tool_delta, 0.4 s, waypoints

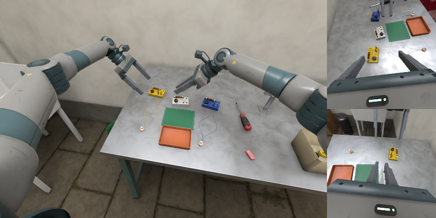R 72 478 617, -64 73 23, 33 -1 94, 23. L -101 508 701, 65 75 -13, -20 0 -98, 128. Camera 611, 0 71 71, 100 0 0

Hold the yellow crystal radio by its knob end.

R486528556480514521500 L486474517510506489500
